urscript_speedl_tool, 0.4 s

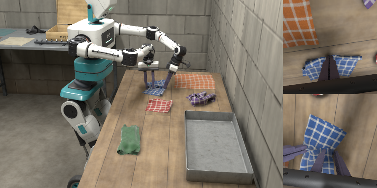R 56 861 2044, 7 100 0, -99 7 10, 32. L 154 855 2029, -34 94 3, -10 0 -99, 2. Base. Camera 876, 0 41 91, 100 0 0

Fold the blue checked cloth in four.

speedl(in_tool([0.000, -0.005, 0.002, 0.01, 0.00, 0.00]), a=5) # right
rq_move(223) # right
speedl(in_tool([0.000, 0.000, 0.000, 0.00, 0.00, 0.00]), a=5) # left
rq_move(255) # left
set_base([0.000, 0.000, 0.000])
